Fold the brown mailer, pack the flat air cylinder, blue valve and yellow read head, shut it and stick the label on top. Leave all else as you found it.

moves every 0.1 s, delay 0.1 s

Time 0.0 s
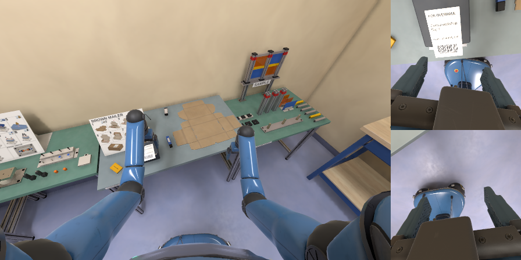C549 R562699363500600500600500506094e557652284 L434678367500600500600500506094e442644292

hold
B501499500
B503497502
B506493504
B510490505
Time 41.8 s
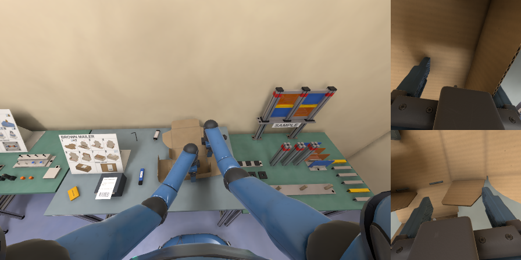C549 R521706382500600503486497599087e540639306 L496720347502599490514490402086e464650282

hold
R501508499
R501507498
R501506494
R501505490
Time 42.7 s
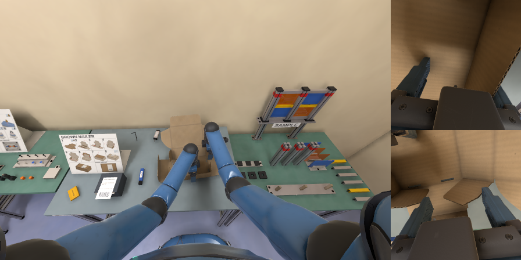C549 R522703376500600504486496599087e542644299 L496720347502600490514490402086e464650282

R502508482
R502509483
R502511485
R502512489
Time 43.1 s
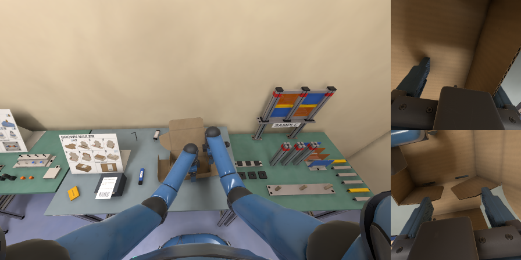C549 R523703368500600503486497599086e543649291 L496720347502600490514490402086e464650282

R501512494
R501513496496499500469
hold
hold
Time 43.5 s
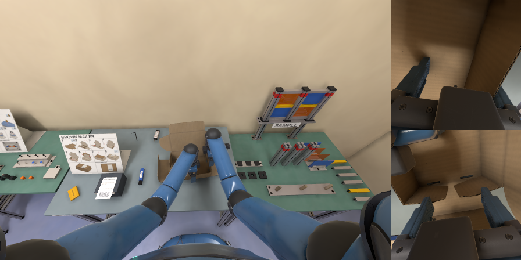C549 R523703366500600503485497599084e544650289 L496720347502600491514491401087e464650281

hold
hold
hold
hold
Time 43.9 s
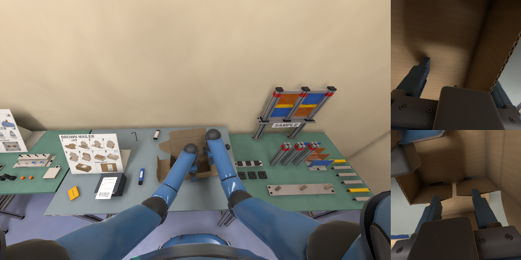C549 R523704364500600501485499599054e544651288 L496720347502600491514490401086e464650282

hold
R501509503
R501510503
R501511503
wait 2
L499511503502501501500
L499504502508501501500
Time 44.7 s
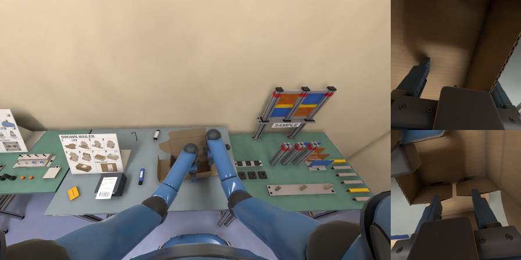C549 R523705364500600501485499599054e544651288 L496720348502600490514490402086e464649282

R500511503 L499490499505501500500
L501473495
L502460494
R501511501 L499456497499499500500
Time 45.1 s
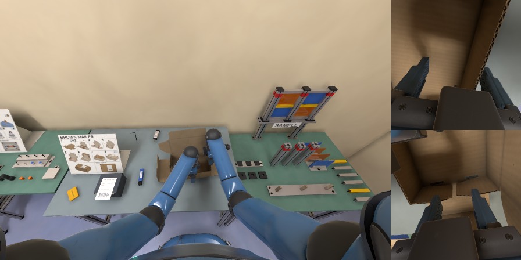C549 R523704363500600500485500599053e544651286 L496714344501600500513499401089e462653273

L487467502499493500500
L475481506498487499500
L469487508498484498500
L468488508499484497505
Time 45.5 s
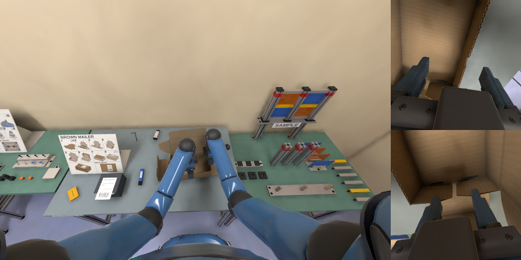C549 R523704363500600501485499599053e544651287 L491699344502600499523498403089e460654273

L468491509499484498500
L468494511499484498500
L468496512499485498500
L468496512499485498500
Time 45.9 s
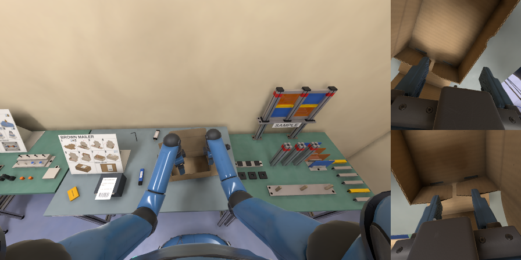C549 R523704363500600501485499599053e544651287 L476695348506600499547496412089e455654273

L468496512499484498500
L468496511499484498500
L468497511499484499500
L470497511499482499500
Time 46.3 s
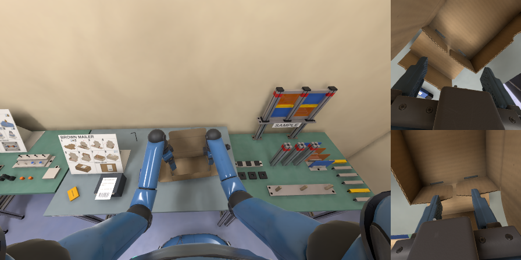C549 R523704363500600501485499599053e544651287 L462692352510599499566493426094e450653275

L482498507497468499500
L494500504495454499500
L500501503495448499500
L501502502495451500500
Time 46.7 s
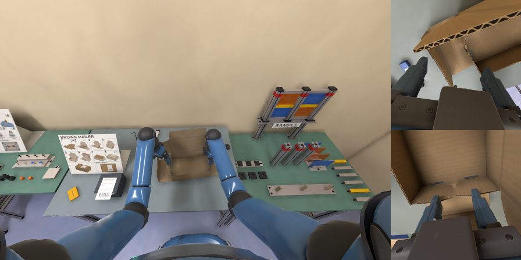C549 R523704363500600501485499599053e544651287 L453691354512599501593489466094e447653277

L501502502496470500500
L501501502499490500500
L500501502
hold
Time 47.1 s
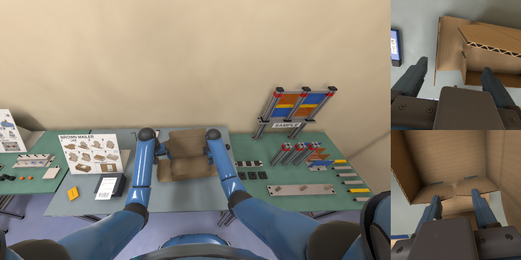C549 R523704363500600501485499599053e544651287 L453691354512599502598488513094e447653276

L500502503499500500500
hold
L500511503
L501528503
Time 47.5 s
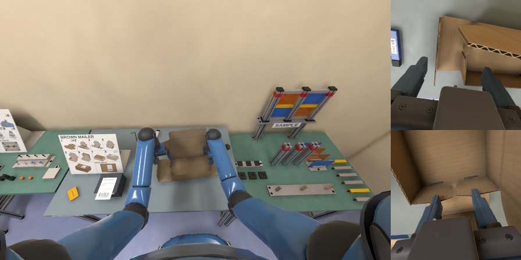C549 R523704363500600501485499599053e544651287 L453691354512599502598488514094e447653276

L501540503
L500543504
L500543504
L500543504
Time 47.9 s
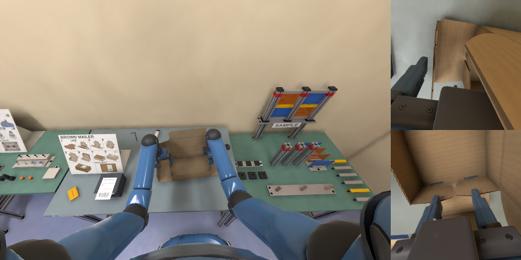C549 R523704363500600501485499599053e544651287 L453706355512599501598488513094e447654275

L504531504501500496500
L509510504502500490500
L511492504502500486500
L510481503502500484500
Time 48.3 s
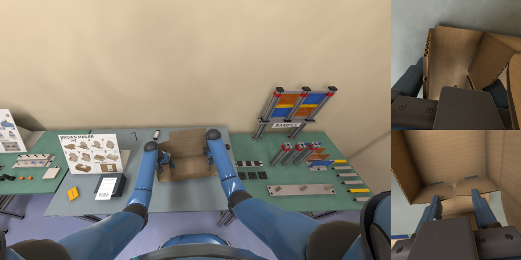C549 R523704363500600501485499599053e544651287 L455718356519598503597481513094e446654275

L512476503504500483500
L514474504506499483500
L517475504508498483500
L519479504509496484500
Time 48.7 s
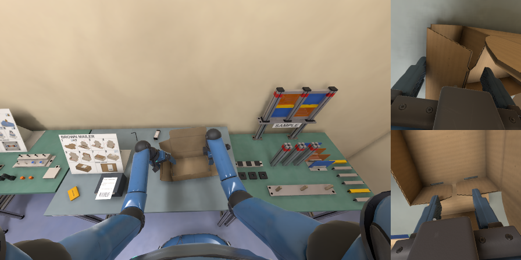C549 R523704363500600501485499599052e545650287 L460708357542590509589457512094e445655272

L518484504509495485500
L515490504509495486500
L512494503508495486500
L510495503507495487500
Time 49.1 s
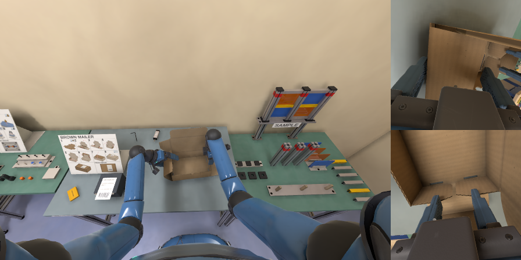C549 R523704363500600501485499599053e544651287 L466700357559576525577437510094e444657264

L507497503505496490500
L504499503
hold
hold
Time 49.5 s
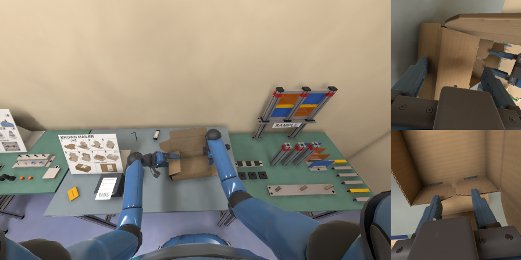C549 R523705363500600501485499599053e544651287 L469698358568565534567426509094e444658260

L501502502500500499472
hold
hold
hold
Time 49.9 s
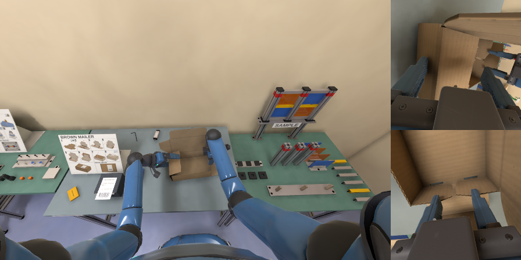C549 R523704363500600501485499599053e544651286 L469699358568565534567426508094e444658260

hold
hold
L499505502500499504473
L494512501501497511500
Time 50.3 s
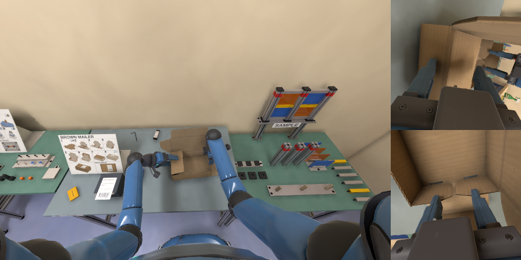C549 R523705363500600501485499599052e544651286 L469699358568565534567426508066e444658260

L495514501503496515500
L499511502503496517500
L501509502503496518500
L502509502503496518500
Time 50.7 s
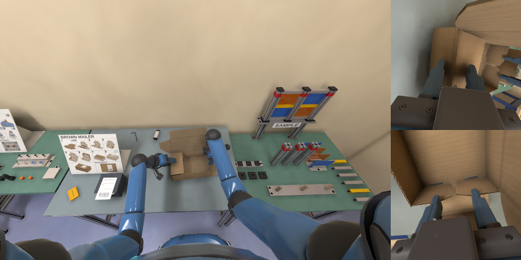C549 R523704363500600501485499599053e544651287 L467703357551576540580441510039e446659255

L503509502503497517500
L502510502504498517500
L502511502504498517500
L502512502504498518500
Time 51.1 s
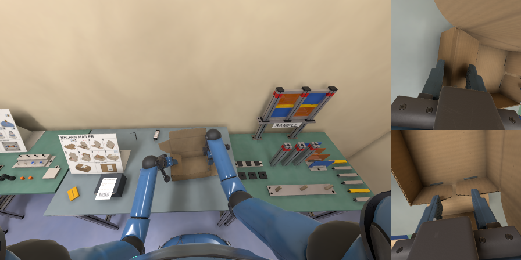C549 R523705363500600501485499599053e544651287 L467706358527584546593464511039e448660251

L501514502504498518500
L501515502504499516500
L499514502503500513484
L495512501500500510500
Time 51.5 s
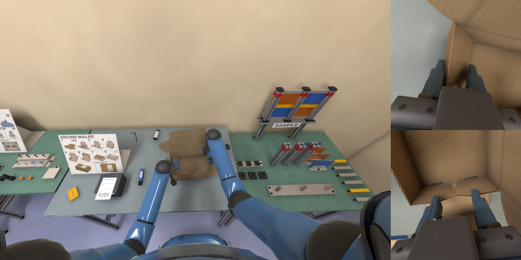C549 R523705363499600501485499599053e544651287 L468711358503585553599489512039e449660249

L492509501499499505477
L493506501500500502500
L493504501
L497502501499500500490
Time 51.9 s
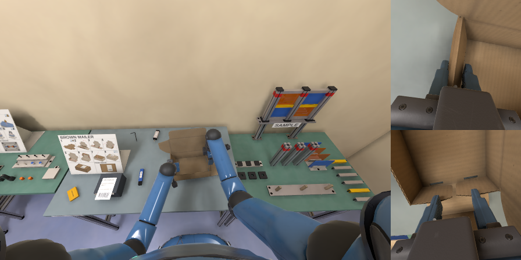C549 R522705363499600501485499599053e544651286 L465715357495584553599498512021e449660249

L497502501499499501490
L498502501499500501492
L499501501499500501492
L499501501499500501492
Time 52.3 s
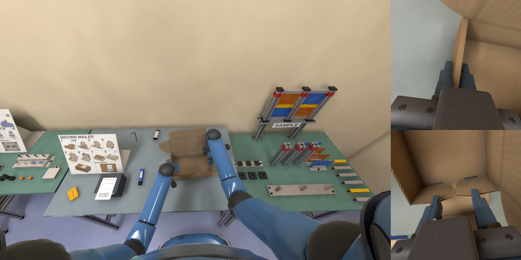C549 R523705363499600501485499599053e544651286 L465715357495585553599498512015e449660249

hold
hold
hold
hold
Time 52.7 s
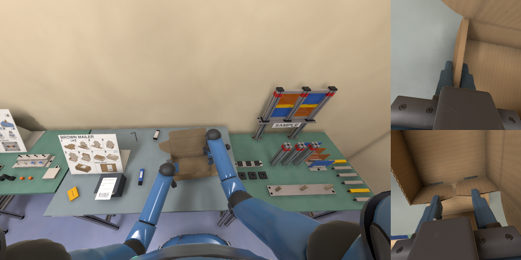C549 R523705363499600501485499599053e544651286 L464715357494585553599499513014e449660249

hold
L500507501500501500505
L500512501
L499516501499500500500
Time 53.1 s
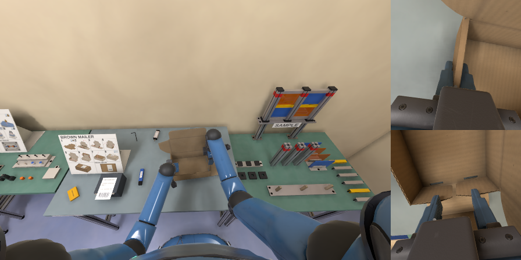C549 R523705364500600501485499599053e544651287 L464715357494584553599499513013e449660249

L499519501
L499519501
L500518501
L500518501
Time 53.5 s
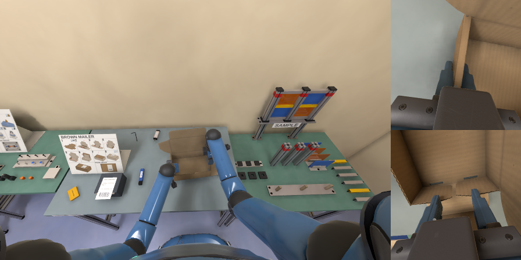C549 R523705364500600501485499599053e544651287 L464717358494584554599499513014e449660250

L500519501
L500520501
L500520501
hold
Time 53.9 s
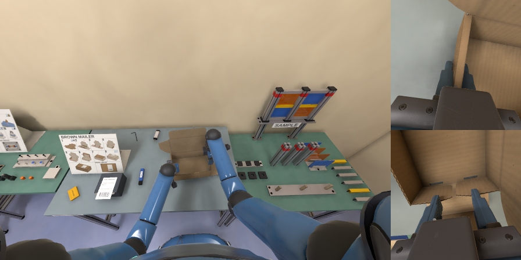C549 R523705364500600501485499599053e544651288 L464717358493585553599500513013e449660251

L500519501500501499510
L500518502500501499506
hold
hold
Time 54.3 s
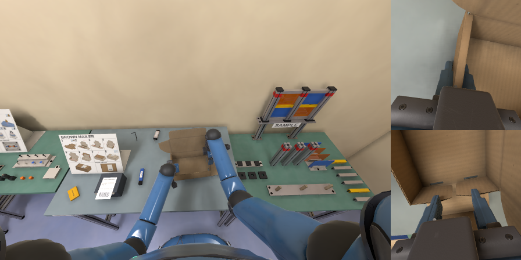C549 R523705364500600501485499599053e544650288 L464718358493585552599499514014e449660251

L500517502
hold
hold
hold
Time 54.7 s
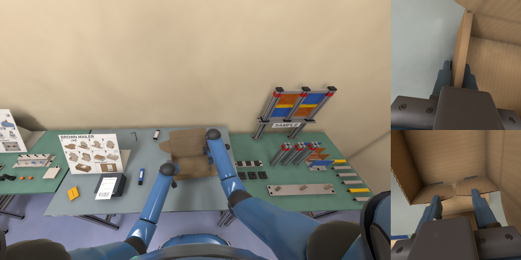C549 R523705364500600501485499599053e544650288 L465718358495586551599498513020e449660251

R501504500499500499507
R501498500499502499540
R500492501498507501540 L498515503503500501500
R500487503498513502540
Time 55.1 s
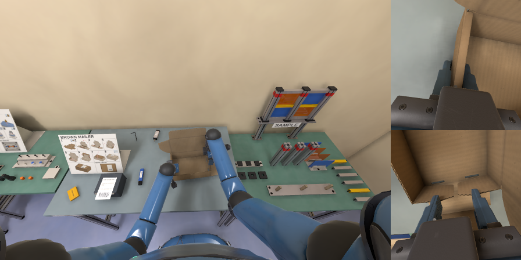C549 R523703363500600500488500599054e544651287 L464718357495586550599498513020e449660251

R500487504499516502500
R500488504499516502500
R501490503498516502500
R502491505498516502500
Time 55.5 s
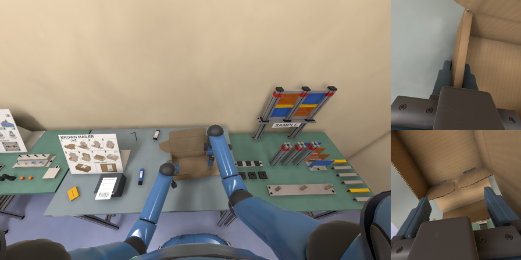C549 R523697363496600499511501599094e544650288 L465718357495586551599498513020e449660251

R506494506498516502500
R510496508498516502500
R512497509498516502500
R512498509499516502500
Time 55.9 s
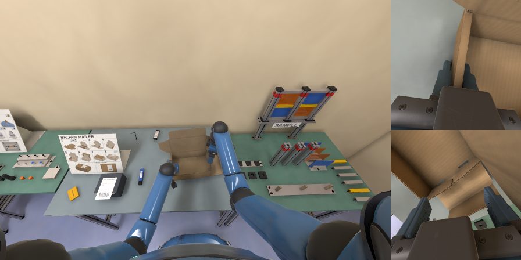C549 R527693365493600498536504593094e546650290 L465718357495586551599498512020e449660251

R512498509499515501500
R510498508498518501500
R506499506496532501500
R501501504495546500500
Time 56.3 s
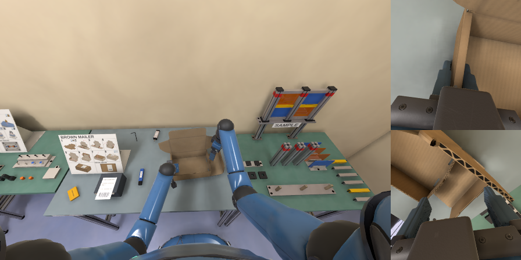C549 R532692367490599499562507578094e548649291 L464718357495586551599498512020e449660251

R499502504495552499500
R499503503495550499500
R500502503496530500500
R500502503498510500500
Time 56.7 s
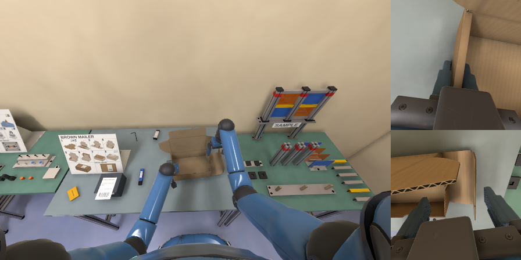C549 R532692367490599499598510517094e548649291 L465718357495586551599498512020e449660251

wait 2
R499502503
hold
R499501502
R499500501
